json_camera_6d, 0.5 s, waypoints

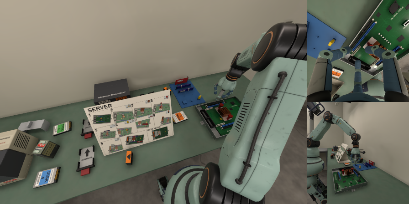R 434 -42 757, 0 62 79, 39 73 -57, 40, tips 0 -28 146, 25 14 146, -24 14 146. Base. Camera 695, 0 -61 -79
{"arm": {"position": [0.434, -0.042, 0.757], "rotation": [0.921, -0.310, 0.237, 0.390, 0.725, -0.568], "gripper": 0.040, "thumb": [0.000, -0.028, 0.146], "index": [0.025, 0.014, 0.146], "middle": [-0.024, 0.014, 0.146]}, "base": [0.000, 0.000, 0.000]}

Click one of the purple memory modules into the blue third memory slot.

{"arm": {"position": [0.384, -0.080, 0.793], "rotation": [0.341, -0.743, 0.575, 0.940, 0.267, -0.213], "gripper": 0.041, "thumb": [0.000, -0.028, 0.146], "index": [0.026, 0.014, 0.146], "middle": [-0.024, 0.014, 0.147]}, "base": [0.000, 0.000, 0.000]}
